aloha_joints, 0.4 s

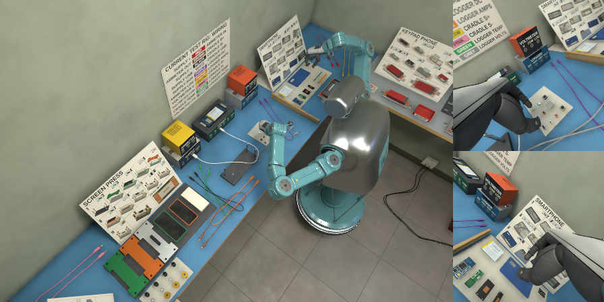R joints 150 73 -81 123 -84 100 -125, 470 -309 221, 0 4 -100, 100 -7 0, 11, tips 15 28 124, 15 65 125, 6 44 75. L joints 136 66 -93 131 -89 65 -125, 496 173 106, -9 -23 -97, -95 32 1, 15, tips 15 -26 125, 15 -69 126, 6 -43 74. Torso joints 89. Base. Camera 186 1122 1474, 27 -46 -85, -86 -50 -1
[2.367, 1.157, -1.617, 2.290, -1.557, 1.129, -2.177, 0.16, 0.015, -0.026, 0.125, 0.015, -0.069, 0.126, 0.006, -0.043, 0.074, 2.620, 1.266, -1.408, 2.145, -1.460, 1.739, -2.176, 0.11, 0.015, 0.028, 0.124, 0.015, 0.065, 0.125, 0.006, 0.044, 0.075, 0.089, 0.000, 0.000, 0.000]

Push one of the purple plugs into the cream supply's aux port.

[2.366, 1.147, -1.630, 2.289, -1.565, 1.101, -2.170, 0.09, 0.016, -0.031, 0.124, 0.016, -0.062, 0.124, 0.006, -0.044, 0.073, 2.621, 1.265, -1.407, 2.144, -1.459, 1.740, -2.176, 0.12, 0.015, 0.028, 0.124, 0.014, 0.065, 0.126, 0.006, 0.044, 0.075, 0.088, 0.000, 0.000, 0.000]
